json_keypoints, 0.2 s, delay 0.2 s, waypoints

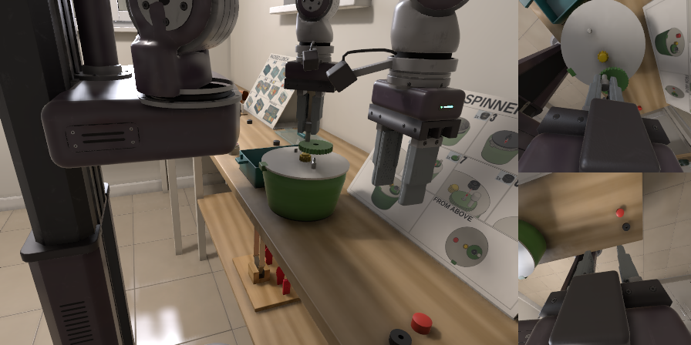R 293 -322 191, 1 0 -100, -4 -100 0, 45. L 305 -44 191, 0 -1 -100, 76 -65 1, 16. Base. Camera 9 -627 364, 29 87 -39, 95 -31 2
{"right": {"points": [292.0, -321.7, 310.8, 294.1, -289.3, 190.8, 291.4, -354.4, 190.9]}, "left": {"points": [304.7, -43.4, 311.1, 318.8, -55.9, 191.3, 291.4, -32.4, 191.0]}, "base": [0.0, 0.0, 0.000]}

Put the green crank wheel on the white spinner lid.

{"right": {"points": [292.3, -320.7, 311.0, 294.1, -288.6, 190.9, 291.5, -353.7, 191.1]}, "left": {"points": [305.8, -42.5, 292.6, 313.6, -49.5, 172.6, 298.5, -36.4, 172.5]}, "base": [0.6, -0.3, 0.001]}
